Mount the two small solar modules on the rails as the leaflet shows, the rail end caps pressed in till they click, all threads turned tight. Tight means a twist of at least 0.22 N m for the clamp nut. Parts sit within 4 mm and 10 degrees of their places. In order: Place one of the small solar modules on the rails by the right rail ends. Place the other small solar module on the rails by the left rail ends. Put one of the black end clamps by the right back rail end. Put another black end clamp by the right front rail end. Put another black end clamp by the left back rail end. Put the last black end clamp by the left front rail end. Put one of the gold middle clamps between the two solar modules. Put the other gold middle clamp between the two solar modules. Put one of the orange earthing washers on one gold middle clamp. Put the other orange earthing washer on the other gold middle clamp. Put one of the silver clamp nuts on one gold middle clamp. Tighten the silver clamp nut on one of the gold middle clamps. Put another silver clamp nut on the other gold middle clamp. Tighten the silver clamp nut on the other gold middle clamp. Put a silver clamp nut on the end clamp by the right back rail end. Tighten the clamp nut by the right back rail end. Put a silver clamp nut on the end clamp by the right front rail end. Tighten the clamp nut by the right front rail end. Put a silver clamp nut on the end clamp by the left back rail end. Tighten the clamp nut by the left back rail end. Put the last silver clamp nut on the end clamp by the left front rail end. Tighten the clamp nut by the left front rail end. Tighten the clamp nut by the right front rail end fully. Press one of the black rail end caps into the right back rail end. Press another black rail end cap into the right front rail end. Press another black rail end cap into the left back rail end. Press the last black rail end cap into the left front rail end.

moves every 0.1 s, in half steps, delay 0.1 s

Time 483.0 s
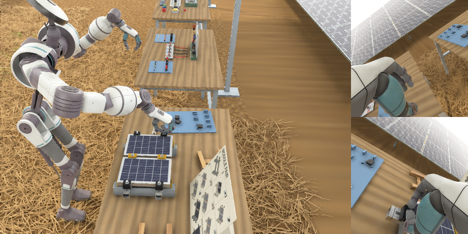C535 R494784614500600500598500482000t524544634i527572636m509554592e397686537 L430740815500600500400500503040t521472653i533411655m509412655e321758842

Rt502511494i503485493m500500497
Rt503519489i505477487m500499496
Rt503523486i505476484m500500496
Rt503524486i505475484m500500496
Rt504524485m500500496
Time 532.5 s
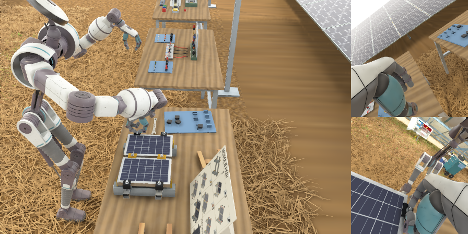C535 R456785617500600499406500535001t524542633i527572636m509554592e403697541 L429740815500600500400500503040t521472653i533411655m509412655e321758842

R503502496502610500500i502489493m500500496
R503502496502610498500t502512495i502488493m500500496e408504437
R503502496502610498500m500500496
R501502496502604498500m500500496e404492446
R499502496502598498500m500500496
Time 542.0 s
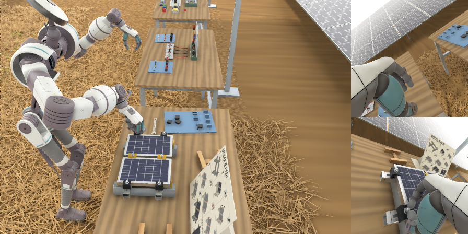C535 R455784613500600500578500437000t520543632i528571637m508555578e388695530 L429739814500600500400500503040t521472653i533411655m509412655e321758842

Rt502492501i499510499m500499506
Rt503489503i498515498m500500507
Rt503491502i498511499m500500507
Rt502496501i499504500m500500507
Rt501500499i499499500m500500506
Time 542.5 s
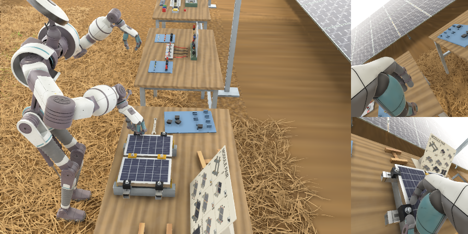C535 R455784614500600500578500437018t523531634i526585635m508555585e388695530 L429740815500600500400500503040t521472653i533411655m509412655e321758842

Rt500502500m500500505
Rt500502500
hold
Rm500500501
hold
R502500500500488500500t500502500i500497500
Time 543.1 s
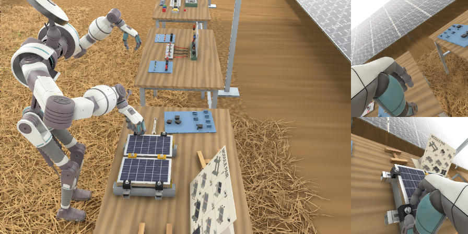C535 R455784614500600500578500437016t524533633i525584635m508555593e388695530 L429740815500600500400500503040t521472653i533411655m509412655e321758842

R508502503500466500500t500504500i500495500
R508502503500448500500t500504500
R504502501500442500500t500503500i500497500e443492469
R500500500502440498500t500502500
R502500500502440498500t500499499i500498499
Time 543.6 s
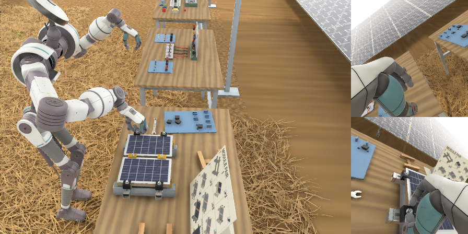C535 R456784615499600499595500470010t524537634i526579635m508555593e377694525 L429740815500600500400500503040t521472653i533411655m509412655e321758842

R500502498502440500500t501503498i501494498m500500497
R502500498502440500500t500501500i500500501m500499500
R502498498502452498500t500503501i500499501m500500501e458496484
R502498498502474498500t500503501i500496501
Rt500504500
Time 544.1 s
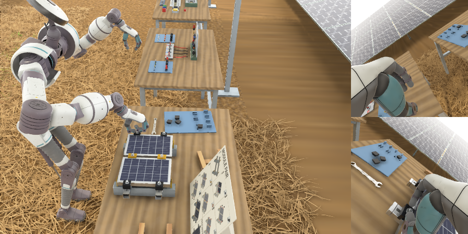C535 R457784615500600500599500517006t524539633i526576635m508554593e366694520 L429740815500600500400500503040t521472653i533411655m509412655e321758842

Rt500504500i501495500
Rt500504500i501495500
R500500500t500499500i501495500
Rt500503498i500496498m500500499
Rt501509495i501492494m500500497
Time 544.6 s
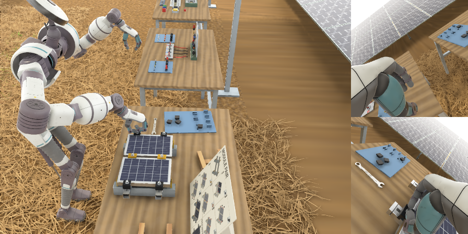C535 R457784615500600500598500518000t524542634i527570636m508555593e366694520 L429740815500600500400500503040t521472653i533411655m509412655e321758842

Rt501508496i501493495m500499496
Rt501510496i502491495m500500496
Rt501510496i502490495m500500496
Rt501511496
R500500500500508500500t501511495i502489494m500500498
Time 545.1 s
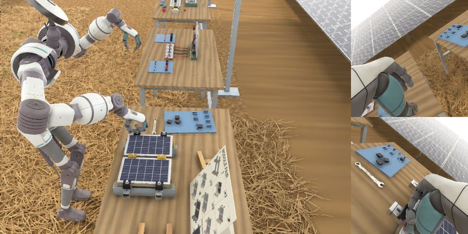C535 R457784615500600500598500518000t524543633i527570636m509555587e366694520 L429740815500600500400500503040t521472653i533411655m509412655e321758842

R500502500500524500500
R498502500500538500500t501512494i502488493m500500499
R498502498500544500500e532500512
R497502495500546500500t504513494i503487493m500500499
R497502493498546500500
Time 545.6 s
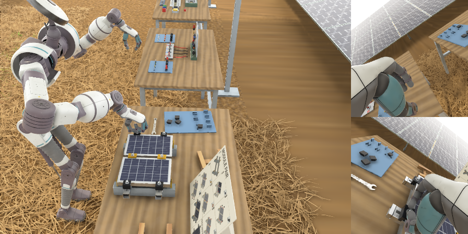C535 R457784615500600501600500491000t522543633i527570636m509555585e370694522 L430740815500600500400500502040t521472653i533411655m509412655e321758842

R497502495498546500500t504514493i502486492m500500499
R496502497500544502500e549496523
R496502497500544502500t503516492i502485491m500500499
R494502499498544502500
R494502499498546500500i503484491m500500499
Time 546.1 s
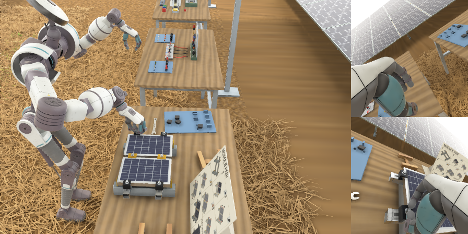C535 R456784614500600501588500453000t523543634i527570636m509555584e381694526 L429740815500600500400500503040t521472653i533411655m509412655e321758842

R496502501500546500500t504517491m500500499
R496502501500536502500t504518490i502483490m500500499e542498526
R499502504500518502500
Ri499482489m500500499
Rt505519489
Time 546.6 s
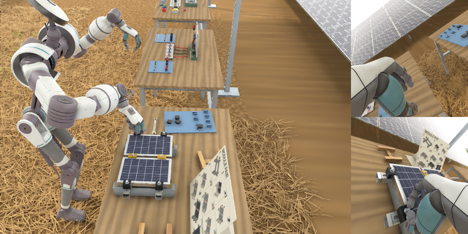C535 R455784614500600501570500429000t522543634i530570636m509555583e391695532 L430740815500600500400500503040t521472653i533411655m509412655e321758842

hold
Rt503511494i502490494
Rt500501500i501499500
Rt499500500i500501500
Rt499499500
Rt499498500i500502500
Rt500497500
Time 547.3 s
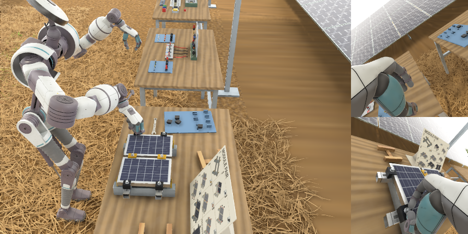C535 R455784614500600501571500429000t522542634i527571635m509555582e391695532 L429740815500600500400500503040t521472653i533411655m509412655e321758842

Rt500495500i500505501
Rt501493500i499511500m500500505
Rt502491501i499512499m500500507
Rt502494499i499508499m500500507
Rt501498499i499503500m500500505
Rm500500504
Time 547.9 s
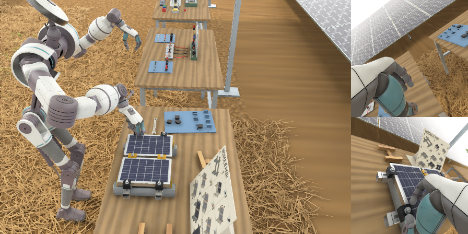C535 R455784614500600501571500429016t524532634i526584635m509554590e391695532 L429740815500600500400500503040t521472653i533411655m509412655e321758842

hold
hold
R503498505500474500500t500503500i500497500
R509498508498446500500t500505500i500495500
R506498503498434500500i500495500e437496464
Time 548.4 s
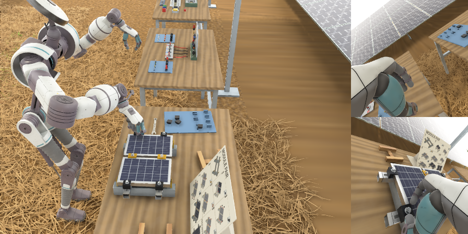C535 R455784614500600501575501434015t524534633i526583635m509554593e390695531 L430740815500600500400500503040t521472653i533411655m509412655e321758842

R502498500500432500500
R500500500502430498500t500497500i500499500e422496461
R500502500502430498500t501500499i501496498m500500499
R502500500502432498500t500498500i500499500m500500501
R502498500502436500500t500502500i500499500
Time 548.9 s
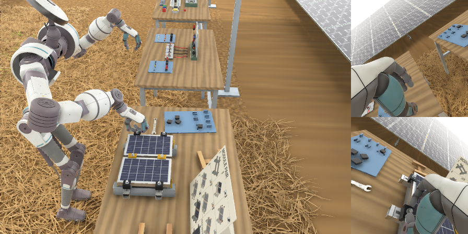C535 R456784615500600499600500495009t524537633i527577634m509554592e370694521 L429740815500600500400500503040t521472653i533411655m509412655e321758842

R502498498502460500500t500504501i500497501m500500501e468496488
R500498498502484498500i501495500
Rt500504500
Rt500504500i501495500
Ri500495501
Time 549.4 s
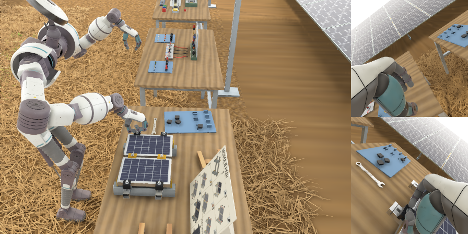C535 R457784615500600500598500519002t524541633i527572635m509554593e366694520 L429740815500600500400500503040t521472653i533411655m509412655e321758842

Rt500504500i500495500
Rt500500499i500499499
R500502500t501509495i502491494m500500497
Rt502518490i504482488m500499496
Rt503524486i505477484m500499496
Rm500500496
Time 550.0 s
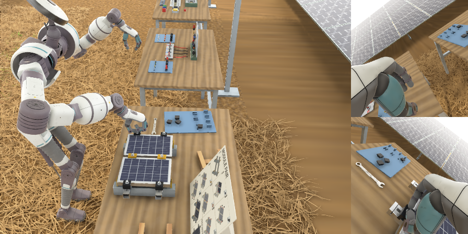C535 R457784615500600500598500519000t524543633i527570636m509554590e366694520 L429740815500600500400500503040t521472653i533411655m509412655e321758842

Rt503524486i505476484m500500496
Rm500500496
R500500500500502500500m500500496
R498502500500518500500
R498502500500534500500m500500496
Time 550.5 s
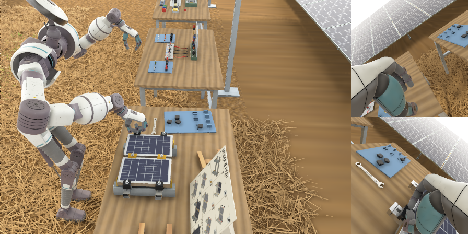C535 R457784615500600500598500518000t524543634i527570636m509554584e366694520 L429740815500600500400500503040t521472653i533411655m509412655e321758842

R498502498500542500500e532498512
R498502498500546500500
R497502495500546500500m500501498
R495502493500546500500
R495502493500546502500
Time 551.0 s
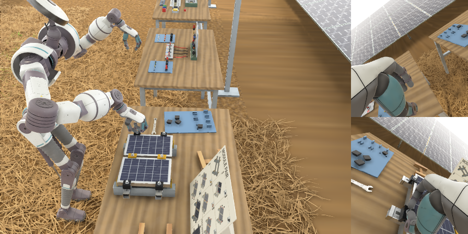C535 R457784615500600501598500479000t522543634i528570636m509554580e376695524 L430740815500600500400500502040t521472653i533411655m509412655e321758842

R493502493500546502500e545500522
R491502492500548500500t507525485m500501499e546496525
R490502490500548500500
R490502490500548502500
R487502492498544502500
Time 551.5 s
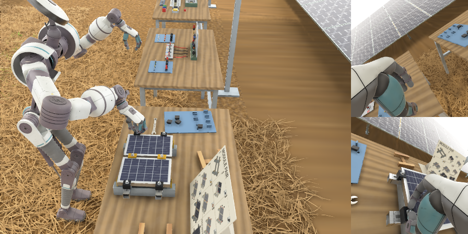C535 R457784615501600501584500446000t519543634i528570637m509556579e386694529 L430740816500600500400500502040t521472653i533411655m509412655e321758842

R487502492498530500500
hold
hold
R488502490500502502500
hold
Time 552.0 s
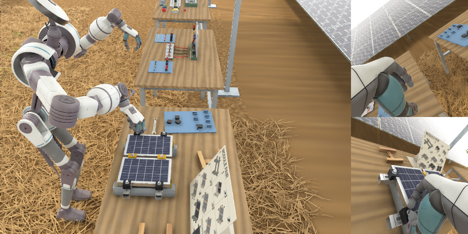C535 R457784615501600500571500430000t517543634i528570637m509556578e392696533 L430740816500600500400500503040t521472653i533411655m509412655e321758842

hold
Rt508519490i503481488
R486502489t503507497i501493496
Rt500499500i501500500
Ri500501500
Rt499498500
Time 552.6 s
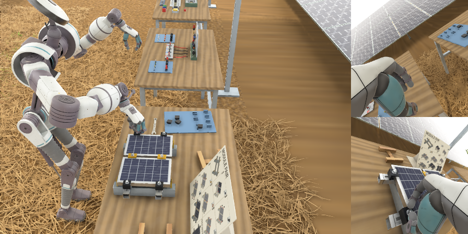C535 R456784614500600500571500429000t518543634i529571637m509556578e391696532 L430740815500600500400500503040t521472653i533411655m509412655e321758842

Ri499501500
Rt500496500i500503500
Rt502494500i499507499m500499504
Rt504493500i498509499m500499507
Rt505492500i498510499m500500507
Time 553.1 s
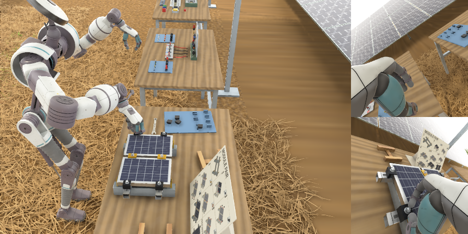C535 R455784614500600500571500429008t519538634i528576636m509555581e391696532 L430740815500600500400500503040t521472653i533411655m509412655e321758842

Rt504496500m500500508
Ri499503500m500500507
Rm500499506
Rt501500500m500500503
hold
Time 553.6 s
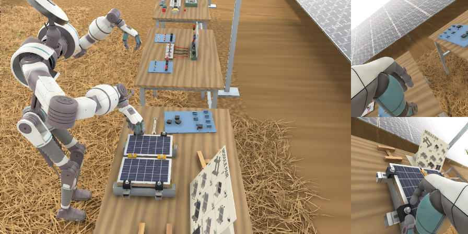C535 R455784614500600500571500429016t523533634i525584636m509554592e391696532 L429740815500600500400500503040t521472653i533411655m509412655e321758842

hold
R500494500
R500484498
R500468490e485482491
R500458478e473476483
R499454451500502500500e448480470
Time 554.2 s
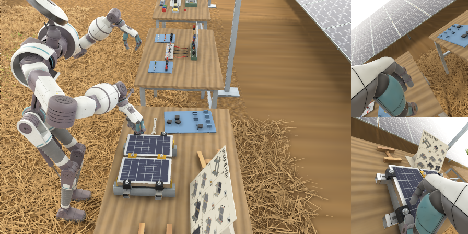C535 R455779613500600500571500429017t524532634i525584636m509554593e388693530 L430740815500600500400500503040t521472653i533411655m509412655e321758842

R497462426500504500500e426490460
R499476404e405498452
R499492394500504500500e402504456
R498502388
R500498388500504500500
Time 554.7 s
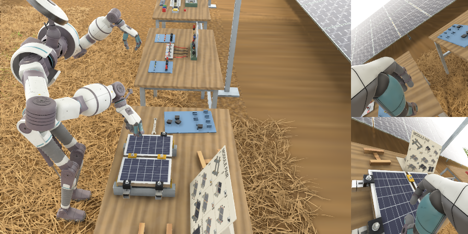C535 R455773594500600500569500428017t524532634i525584636m509554593e370692522 L429740815500600500400500503040t521472653i533411655m509412655e321758842

R498498388
R498500388500504500500
R498500388
R498500388500504498500
R498500388498504498500
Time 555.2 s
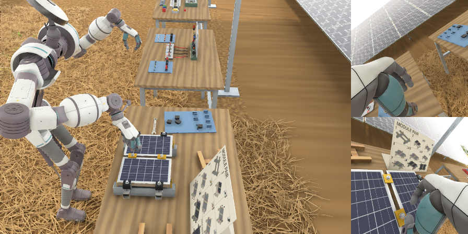C535 R454773561499600501567501426017t524532634i525584636m509554593e342697514 L429740815500600500400500503040t521472653i533411655m509412655e321758842

R498502388498504500500
R498500388500504500500
R500502390500504498500
R498512396498504498500
R498526408498504500500
